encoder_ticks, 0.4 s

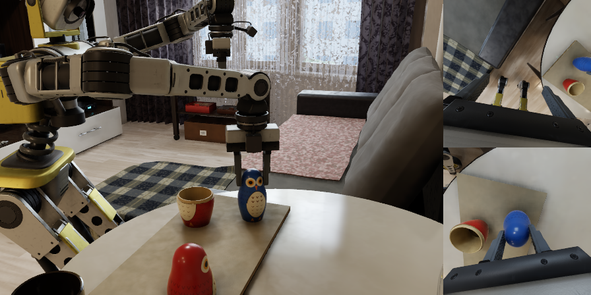R joints 100 41 -109 75 -80 80 -60, 536 -270 107, 0 -1 -100, 100 4 0, 48. L joints 106 15 -85 77 -77 103 -116, 472 40 277, 0 0 -100, 0 -100 0, 110. Torso joints 328. Base. Camera 490 -1098 458, -2 95 -31, 100 1 -3
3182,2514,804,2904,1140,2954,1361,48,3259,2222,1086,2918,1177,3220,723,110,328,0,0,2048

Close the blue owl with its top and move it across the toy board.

3275,2552,835,2962,1170,3051,1475,38,3259,2222,1087,2919,1177,3220,724,110,329,0,0,2048
